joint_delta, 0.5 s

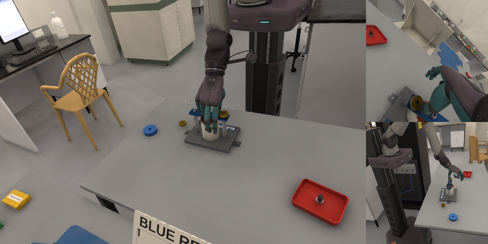R joints 1 52 11 114 6 -23 -18, 529 94 126, 0 0 -100, 97 24 0, 75, tips 6 4 124, 24 94 125, 6 94 125, -10 40 66, -21 39 59. Torso joints 890. Base. Camera 1026 427 578, -58 -56 -60, -60 79 -15

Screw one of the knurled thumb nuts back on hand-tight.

R426504479480564509501508t518493500i500500500m500500500r500500500l500500500 B499500501
